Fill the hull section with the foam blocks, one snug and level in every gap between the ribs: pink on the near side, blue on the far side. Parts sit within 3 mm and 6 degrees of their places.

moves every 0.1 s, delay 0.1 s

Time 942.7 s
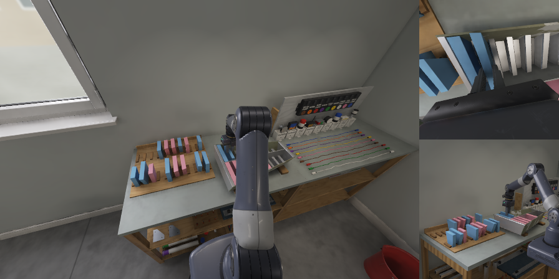C540 R527661409500600501597500526018e525556337

hold
R500500499500500500500
R500499499
hold
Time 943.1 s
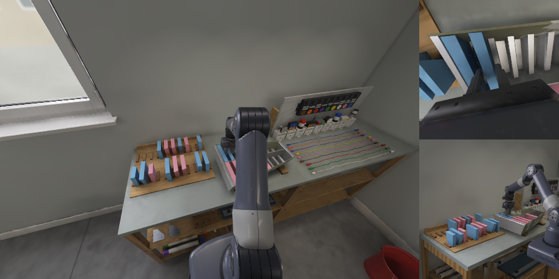C540 R527664409500600500597499526031e525557338

hold
R500490499
R498480498500499500504
R484475495500493500500
R468476490499486500500
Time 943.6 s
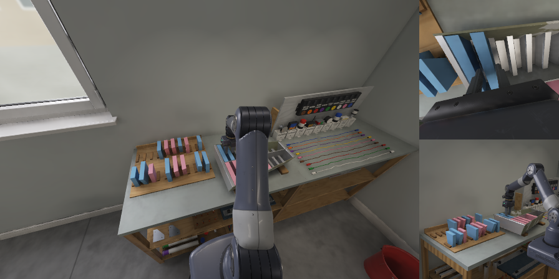C540 R527660409500600500596500527031e525555337

R452484486499472500500
R443494484499460499500
R439499483499455499500
R441499483499454499500
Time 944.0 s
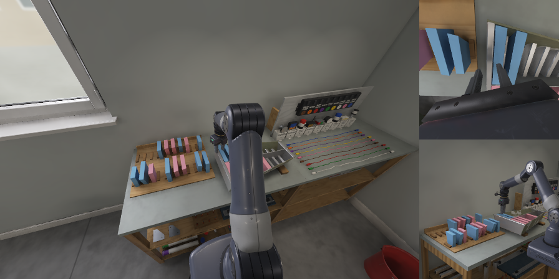C540 R507653404501600499578500563035e516551332

R441499483499453498500
R441499484499454498500
R440499484499453499500
R442499484500454499500
